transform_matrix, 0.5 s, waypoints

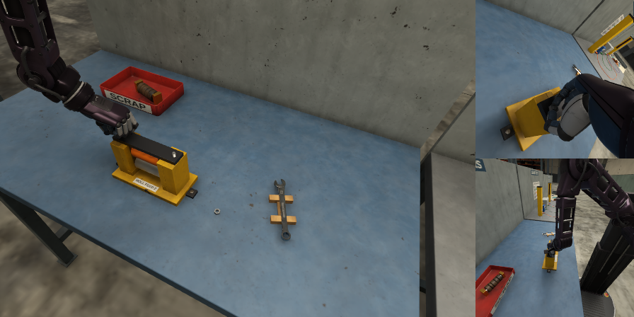R 153 -482 121, 0 0 -100, -80 -61 0, 2, tips 14 28 90, 15 49 91, 5 36 58, -8 34 52, -17 33 47. Base. Camera -327 -205 573, 34 -60 -72, -84 -54 5
matrix: 0.605 -0.796 0.002 0.153 -0.796 -0.605 -0.004 -0.482 0.004 0.001 -1.000 0.121; gripper: 0.002; thumb: 0.014 0.028 0.090; index: 0.015 0.049 0.091; middle: 0.005 0.036 0.058; ring: -0.008 0.034 0.052; little: -0.017 0.033 0.047
base: 0.000 0.000 0.000

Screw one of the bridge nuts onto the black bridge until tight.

matrix: -0.450 -0.893 0.004 0.155 -0.893 0.449 -0.007 -0.480 0.004 -0.006 -1.000 0.121; gripper: 0.000; thumb: 0.015 0.034 0.088; index: 0.016 0.043 0.088; middle: 0.005 0.036 0.054; ring: -0.008 0.034 0.049; little: -0.018 0.033 0.044
